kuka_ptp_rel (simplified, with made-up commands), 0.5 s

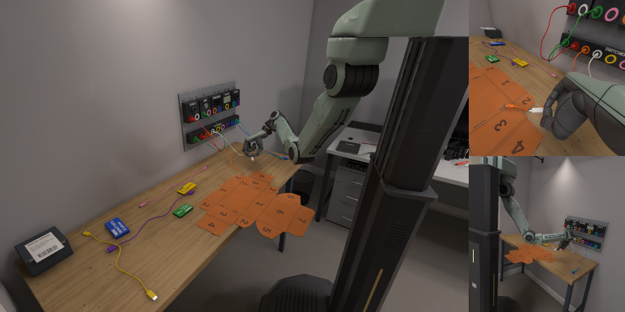R joints 63 27 78 44 -105 -48, 444 -375 95, -4 40 -91, 100 8 -1, 0, tips 23 49 128, 25 64 132, 8 54 76, -14 52 67. Torso joints 697. Base. Camera 182 762 689, 27 -85 -45, -95 -30 0

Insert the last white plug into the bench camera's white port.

PTP_REL {A1 -6.10, A2 -9.24, A3 26.22, A4 -11.98, A5 9.55, A6 33.12}
SET_thumb({thumb_x 1.2, thumb_y 5.1, thumb_z -4.1})
SET_index({index_x 0.9, index_y -4.1, index_z -4.1})
